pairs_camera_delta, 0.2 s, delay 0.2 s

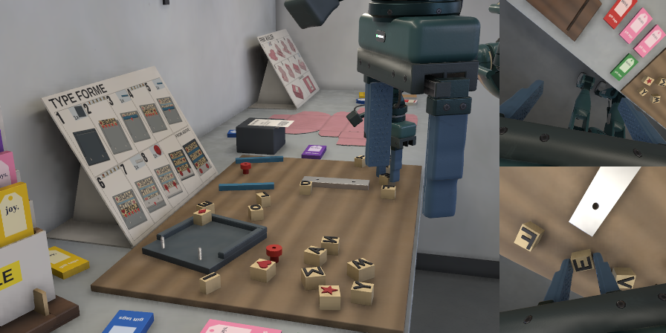R 301 16 1235, 4 95 30, -49 -25 83, 32. L 122 5 447, 3 95 30, -14 -29 95, 110. Base. Camera 430, -3 -95 -30

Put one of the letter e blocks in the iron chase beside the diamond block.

R: position x=+0 y=-4 z=-1 rotation rx=+0.0 ry=+0.0 rz=+0.1 grip=-14 | L: position x=+0 y=+0 z=+0 | base forward=+0 left=+0 turn_left=+0.0
